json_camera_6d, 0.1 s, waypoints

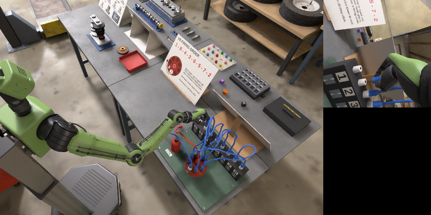R 253 86 1323, 65 62 45, 60 -78 21, 0, tips 6 36 122, 17 58 125, 7 45 63, -10 43 56. Base. Camera 2113, 0 -58 -81
{"arm": {"position": [0.253, 0.086, 1.323], "rotation": [-0.476, -0.131, 0.870, 0.596, -0.775, 0.210], "gripper": 0.000, "thumb": [0.006, 0.036, 0.122], "index": [0.017, 0.058, 0.125], "middle": [0.007, 0.045, 0.063], "ring": [-0.010, 0.043, 0.056]}, "base": [0.000, 0.000, 0.000]}

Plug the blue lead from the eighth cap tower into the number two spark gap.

{"arm": {"position": [0.254, 0.087, 1.324], "rotation": [-0.475, -0.136, 0.869, 0.589, -0.783, 0.199], "gripper": 0.000, "thumb": [0.020, 0.074, 0.102], "index": [0.025, 0.018, 0.100], "middle": [0.007, 0.045, 0.063], "ring": [-0.010, 0.042, 0.056]}, "base": [0.000, 0.000, 0.000]}
